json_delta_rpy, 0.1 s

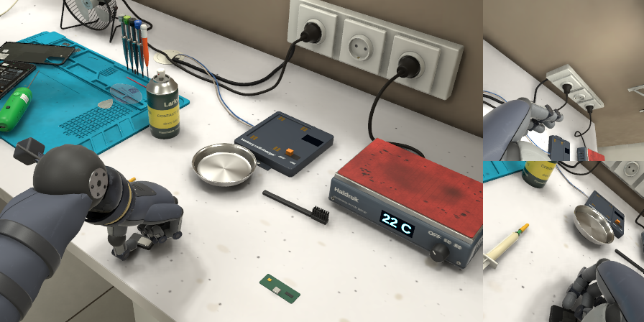R 489 -6 -5, -3 4 -100, 67 74 0, 7, tips 18 30 106, 18 62 108, 6 43 74, -10 40 66, -21 39 60. L 440 393 240, 67 -75 2, -69 -60 41, 96, tips 15 12 123, 21 -106 124, 4 -106 125, -13 -107 122, -28 -104 102. Camera 564 -576 568, 8 79 -61, 100 -9 2

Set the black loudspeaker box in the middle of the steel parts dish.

{"right": {"grip": 0.07, "thumb": {"thumb_x": -0.2, "thumb_y": 0.0, "thumb_z": -0.9}, "index": {"index_x": 0.0, "index_y": 0.1, "index_z": -1.4}, "ring": {"ring_x": 0.0, "ring_y": 0.0, "ring_z": -1.0}, "little": {"little_x": 0.2, "little_y": 0.0, "little_z": -1.1}}}
